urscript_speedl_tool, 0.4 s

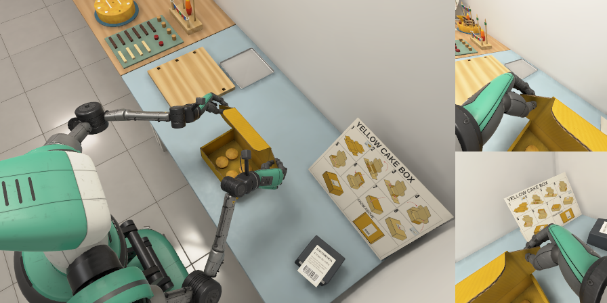R 159 1002 508, 23 60 77, 97 -3 -26, 0, tips 14 38 123, 24 48 124, 7 54 125, -10 40 61, -21 40 55. L -11 1004 740, 79 61 2, 1 3 -100, 0, tips 13 -40 124, 21 -50 124, 7 -55 125, -10 -40 61, -21 -39 55. Base. Camera 1965, 0 88 48, 100 1 0

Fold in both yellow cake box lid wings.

speedl(in_tool([-0.005, -0.023, -0.009, -0.27, 0.00, 0.21]), a=5) # right
rq_move(255) # right
set_thumb([0.000, 0.000, 0.000]) # right
set_index([0.000, 0.000, 0.000]) # right
set_middle([0.000, -0.003, -0.001]) # right
set_ring([0.000, 0.002, -0.008]) # right
set_little([-0.002, -0.001, -0.005]) # right
speedl(in_tool([-0.008, 0.024, -0.013, 0.25, 0.00, -0.20]), a=5) # left
rq_move(255) # left
set_thumb([0.000, 0.000, 0.000]) # left
set_index([-0.003, 0.001, -0.001]) # left
set_middle([0.000, 0.000, 0.000]) # left
set_ring([0.001, -0.002, -0.010]) # left
set_little([-0.003, -0.003, -0.008]) # left
set_base([0.000, 0.000, 0.000])
